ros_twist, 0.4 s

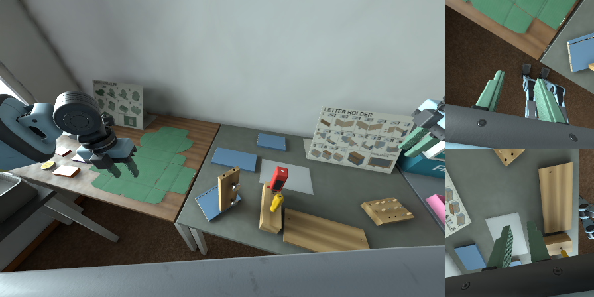R 394 -544 1128, 0 0 -100, -95 31 0, 22. L 409 275 1052, 1 0 -100, 0 -100 0, 44. Base. Head -3 45. Camera 124 -4 1423, 71 -4 -70, -5 -100 0

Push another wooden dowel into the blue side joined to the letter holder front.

right_twist: {linear: {x: -0.007, y: -0.170, z: -0.144}, angular: {x: 0.00, y: 0.00, z: 0.00}}
right_gripper: {position: 0.022}
left_twist: {linear: {x: 0.000, y: 0.000, z: 0.000}, angular: {x: 0.00, y: 0.00, z: 0.00}}
left_gripper: {position: 0.044}
cmd_vel: {linear: {x: 0.000, y: 0.000}, angular: {z: 0.000}}
head: {pan: 0.00, tilt: 0.00}
